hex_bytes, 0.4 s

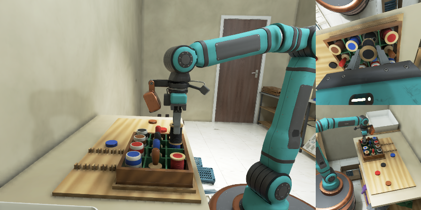R 68 206 619, 0 100 1, -3 1 -100, 45. Camera 366, 1 21 98, 100 -3 0

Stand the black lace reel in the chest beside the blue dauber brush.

80B81B884800800800A5C
